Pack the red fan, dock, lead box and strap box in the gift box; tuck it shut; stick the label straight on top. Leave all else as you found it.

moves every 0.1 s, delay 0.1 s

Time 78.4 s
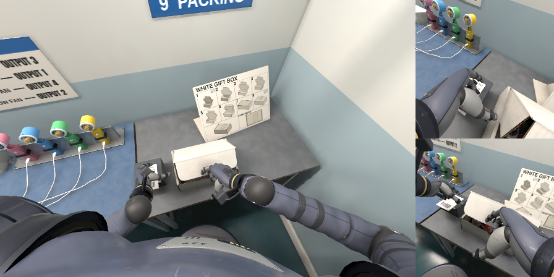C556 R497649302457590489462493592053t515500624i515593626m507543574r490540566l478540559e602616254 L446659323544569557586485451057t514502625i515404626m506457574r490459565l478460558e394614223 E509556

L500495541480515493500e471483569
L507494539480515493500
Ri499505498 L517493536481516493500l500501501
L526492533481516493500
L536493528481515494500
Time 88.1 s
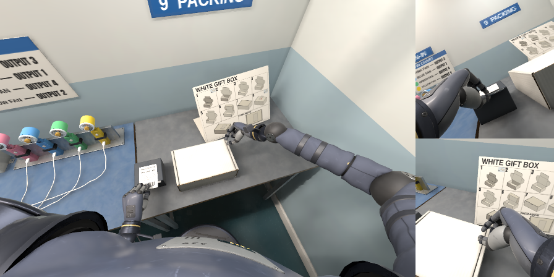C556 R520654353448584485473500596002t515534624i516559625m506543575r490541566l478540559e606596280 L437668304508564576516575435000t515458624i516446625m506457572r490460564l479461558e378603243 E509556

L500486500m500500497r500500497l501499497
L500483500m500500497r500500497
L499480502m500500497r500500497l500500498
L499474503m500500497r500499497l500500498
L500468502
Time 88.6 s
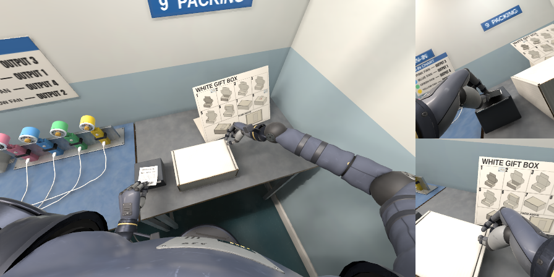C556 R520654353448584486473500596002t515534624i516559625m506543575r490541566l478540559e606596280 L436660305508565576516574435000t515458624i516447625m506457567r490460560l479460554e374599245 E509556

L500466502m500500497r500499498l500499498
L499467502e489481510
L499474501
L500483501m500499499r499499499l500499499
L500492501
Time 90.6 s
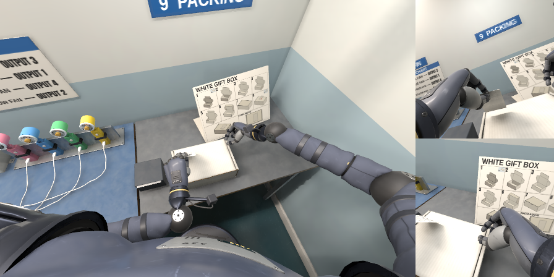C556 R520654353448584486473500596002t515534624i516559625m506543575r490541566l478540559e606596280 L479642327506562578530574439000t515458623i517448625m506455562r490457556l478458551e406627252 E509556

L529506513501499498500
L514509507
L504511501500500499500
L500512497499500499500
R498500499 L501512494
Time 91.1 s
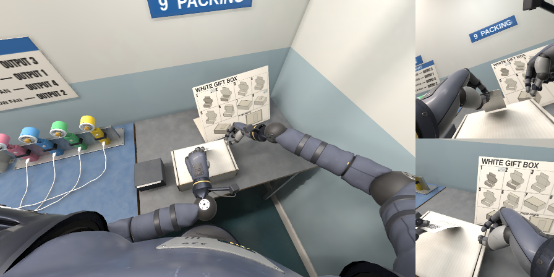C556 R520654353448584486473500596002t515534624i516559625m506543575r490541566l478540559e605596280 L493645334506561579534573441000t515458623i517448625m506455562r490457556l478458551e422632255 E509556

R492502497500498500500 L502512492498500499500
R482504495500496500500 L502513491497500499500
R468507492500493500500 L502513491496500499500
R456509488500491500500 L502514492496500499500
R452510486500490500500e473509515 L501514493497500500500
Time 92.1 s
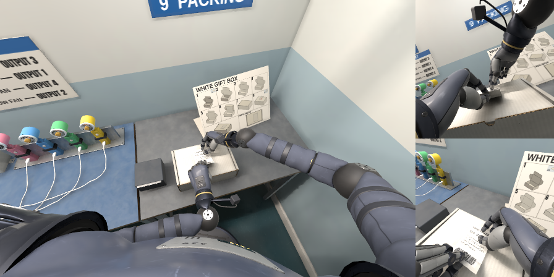C556 R493662344452584475455500589002t515534624i516559625m506543575r490541566l478540559e590602288 L495661326508568573536566434000t515458623i517448625m506455562r490457556l478458551e424633250 E509556

R498508499 L501504499
R499506499 L500501500
L500500500
Rt499500500i499503501
hold
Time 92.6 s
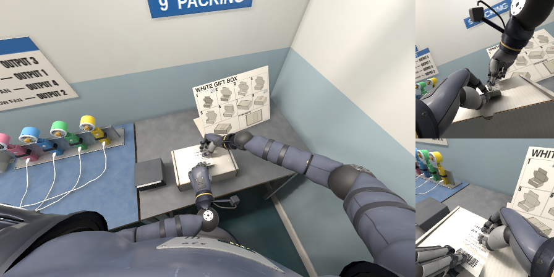C556 R492664344451584475454500589001t516534624i516558625m506543575r490541566l478540559e588603288 L495663326508569572536565434000t515458623i517448625m506455562r490457556l478458551e424633250 E509556

Ri499504501
R500506498 Lt502493498i501507497
R500508498t498500500i499505501 L500499500t501498499i501502499
R500510499 L500498500t500501500i500499500
Rt498501500 L500497500t500502500i500498500
R500510498i498506501 L500496499t500503500i499496500
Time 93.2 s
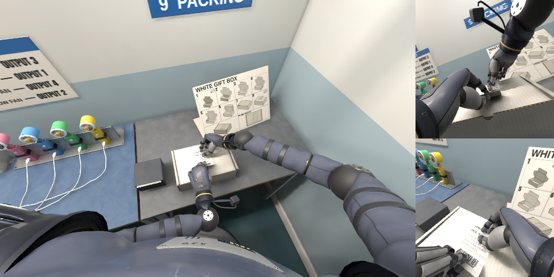C556 R491664344451584475454499589002t516534624i516557625m506543575r490541566l478540559e588604288 L495663326508569572536566434000t514460624i517447625m506455562r490457556l478458551e424633250 E509556

Rt497501500 L501495497t501503499i499495500
R500510497i498507502 L501495495t502509499i499490500m500501505r500502504l500502504e498500500
L502495494t502508499m500501504r500501503l500501503
R501510496t496501500i498508502 L503494493t503508500m500501508r500502507l501502506
R501510495i498509502 L503495491m500500505r500501504
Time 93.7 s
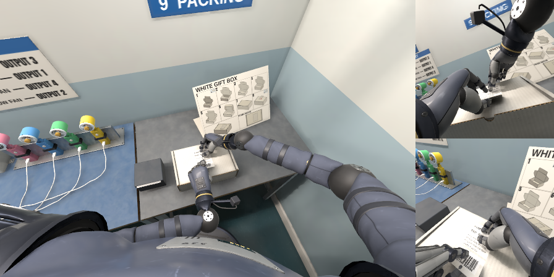C556 R491664344451584475454500589001t516534625i516557625m506543575r490541566l478540559e588603287 L495661325507569572536566434009t513471624i516438625m507456566r490458559l478460554e424633250 E509556

Ri498510502 L503495491499501499500t504504500m500499504r500500504l500500503
Rt496501500 L504496491t504502500m500500502r500500502l500500502
Rt495501500i498509502 L504496492t504502500m500500502r500500502
Ri498509502 L503496492t505501500
Rt495501499i498510502 L503496492t503499500i499500500m500500502r500501501l501500501
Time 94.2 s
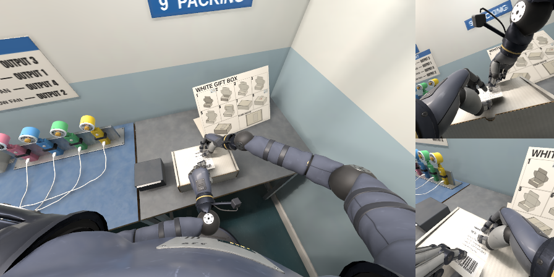C556 R492664343451583475454499589001t516534625i516558625m506543575r490541566l478540559e588604287 L496660323507569572536566434013t514474624i516436625m507456572r490459564l478461558e424633249 E509556

Rt495500499 L501499497t499496500r500501501
L500500500t498496500
Lr500500501
Rt495499500 Lt499499500
Ri498509502
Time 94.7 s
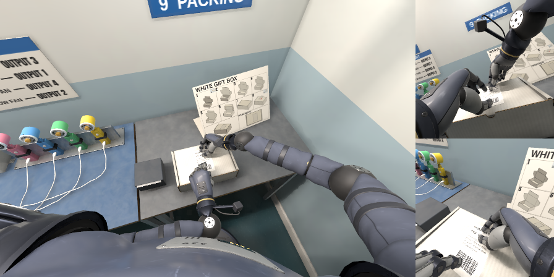C556 R492664344451584476454499589001t515535624i516559625m506543575r490541566l478540559e588604288 L497659321508569572536565433010t515471624i515436625m507456574r490460566l479461559e424633249 E509556

hold
hold
Rt495498500
hold
L499501503
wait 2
Rt495498500
Ri498510502
R502510498t495495500i498512502 L496498502
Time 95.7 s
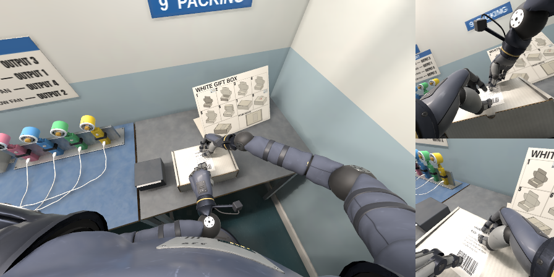C556 R492664344451584476454499589001t515535624i516559625m506543575r490541566l478540559e588604288 L496659321508569572536565433010t515471624i515436625m507456574r490460566l479461559e424633249 E509556

R506509498499500499500i497513502 L489491501499500499500
R510508497499501499500t495494500 L477485503498500497500
R516506496499502498500t496494501 L460481507497501496500
R518506492499502498500t497495501 L449478510495501496500e446478504
R514507486t499497501 L447474511494501496500e443471506
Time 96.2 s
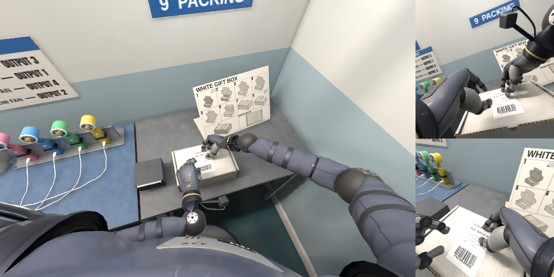C556 R496664342450584477456499590011t512530624i515569627m506543575r490541566l478540559e592604286 L483652323512571569538561430010t515471624i515436625m507456574r490460566l479461559e413630248 E509556

R507507483i498499500 L454475509495501496500e451470505
R499508483t501500500i499494499 L466481506497500497500e465476504
R491508485t503502500i500489498 L480489503498500499500
R483508486t503503500i501487498 L492496502
R479507487t503503500i501486498
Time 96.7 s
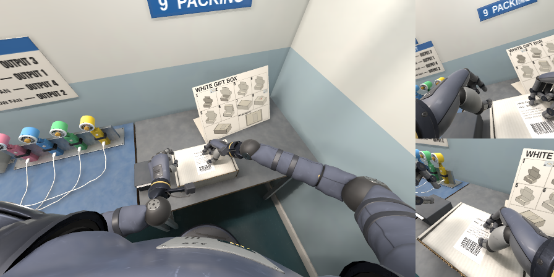C556 R495664336450584478457498590012t513529625i514571627m506543574r490541566l478540559e595606281 L464642326517576563540553426010t515471624i515436625m507456574r490460566l479461559e390616250 E509556

R484506488498500499500i501492498
R491506485t501506498i501492498m500500499r500500499 L500500500
R499505481t500509497i501492497m501500497r500500497l501500497
R506505481t500507498
R511504486m500500497r500500497 L500500500
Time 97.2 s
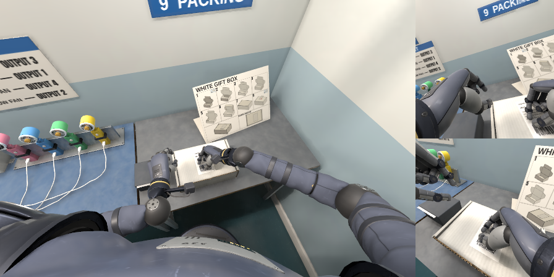C556 R490665328451584477457500590000t516540622i517555623m506543572r490541564l479540558e592610277 L464642325517576563540554426010t515471624i515436625m507456574r490460566l479461559e390616250 E509556

R516502493t499499500i500499500m500500497r500500497l501500498
R520502500t499497501i500501501m500500497l500500498
R521500504t499496501i500503501m500500497r500500497l500500498
R519497505t498495502i499504502r500501498l500501498e514486503
R518487503i499504501m500501499r500501499l500501500
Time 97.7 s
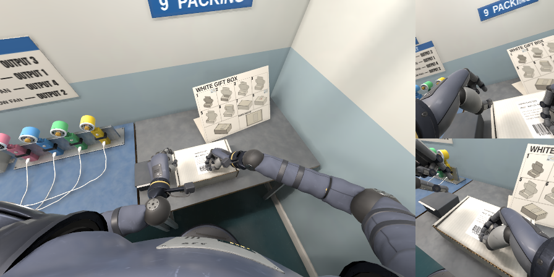C556 R499665326451584476457500590000t516539622i517555624m507543568r490540560l479540554e599608274 L464642326517576563540554426010t515471624i515436625m507456574r490460566l479461559e390616250 E509556

R519473501t499494502i499505502m500500504r500500504l500499503
R524463499499501501500t500496501i499504501m500500504l500499503
R533457498499503501500
R539456497499503501500m500500502r500500502l500500502
R541456497500503501500m500500502r500500502
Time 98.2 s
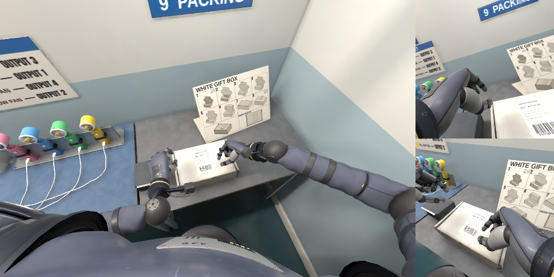C556 R513648326449583478460500591005t515533624i515561626m507543571r490540564l478539557e612597271 L464642325517576563540554426010t515471624i515436625m507456574r490460566l479461559e390616250 E509556

R536462498500503500500m500500502r500500502
R525472498m500500502l501500501
R514483499l501500501
R505493500500500500500
hold
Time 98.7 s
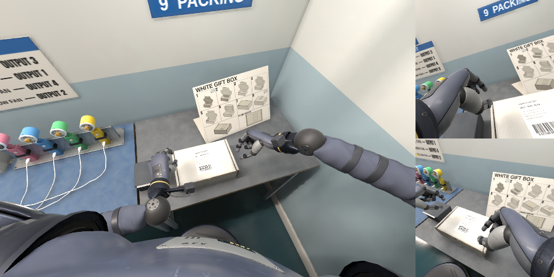C556 R527632325449583480463500593005t515532624i515561626m507543574r490540566l479539559e624584263 L464642326516575563540554426010t515471624i515436625m507456574r490460566l479461559e390616250 E509556

hold
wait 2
R500500500
L500500498
hold
hold
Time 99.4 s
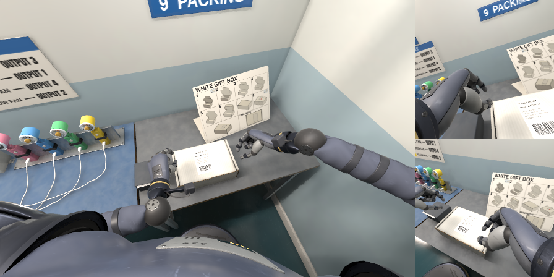C556 R527632325448583480463500593005t515532624i515561626m507543574r490540566l479539559e624584263 L464642325516576563540554426010t515471624i515436625m507456574r490460566l479461559e390616249 E509556

hold
hold
hold
hold
hold
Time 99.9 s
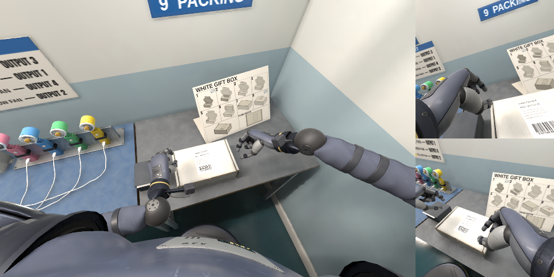C556 R527632325448583480463500593005t515532624i515561626m507543574r490540566l479539559e624584263 L464642325516576563540554426010t515471624i515436625m507456574r490460566l479461559e390616249 E509556

hold
hold
hold
hold
hold
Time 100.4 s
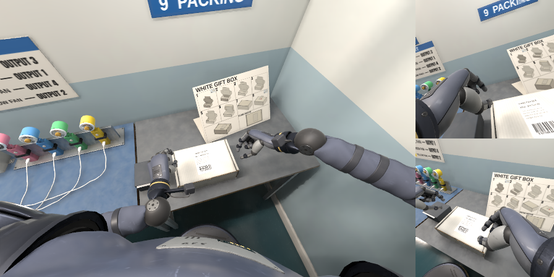C556 R527632325448583480463500593005t515532624i515561626m507543574r490540566l479539559e624584263 L464642325516576563540554426010t515471624i515436625m507456574r490460566l479461559e390616249 E509556

done
